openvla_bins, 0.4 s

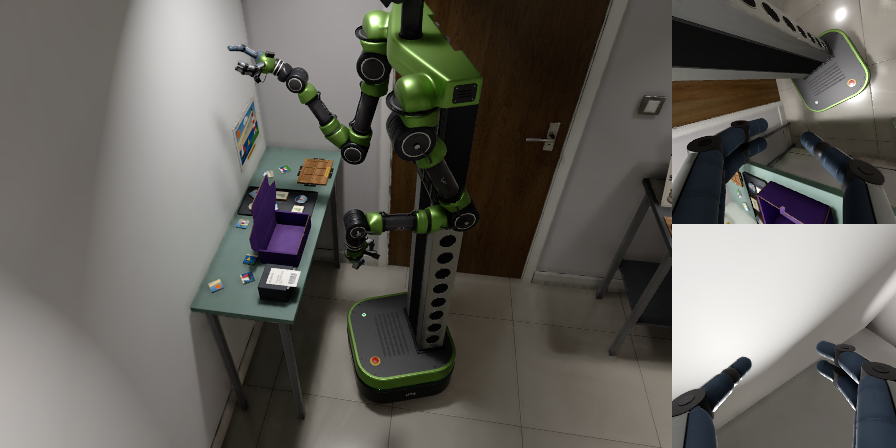R -340 -570 1736, -76 5 -64, 41 81 -41, 71, tips 0 -45 146, 12 43 147, -12 43 147. L 104 108 1817, 31 19 93, -41 91 -5, 36, tips 0 27 146, 12 -26 147, -12 -26 147. Base. Camera 2364, -4 -72 -69

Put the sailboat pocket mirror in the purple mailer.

136 170 185 155 165 95 143 128 128 128 128 128 128 128 128 128 128 128 128 128 128 128 74 128 128 128 128 128 128 128 128 128 128 128 128
